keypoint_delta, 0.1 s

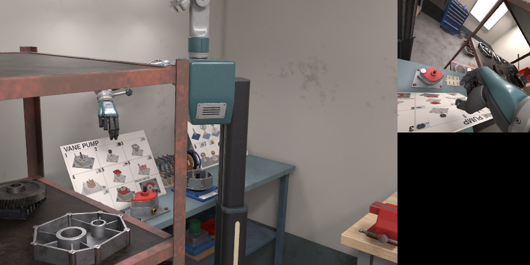R -332 415 1684, 2 99 -10, 35 -10 -93, 36, tips 15 21 124, 24 73 125, 7 72 125, -10 41 66, -22 39 59. Base. Camera 706, 1 23 97, 100 -3 0

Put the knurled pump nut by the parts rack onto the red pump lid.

R499500500502500496499501504t500500500i500500500m500500500r500500499l501500500 B519514563
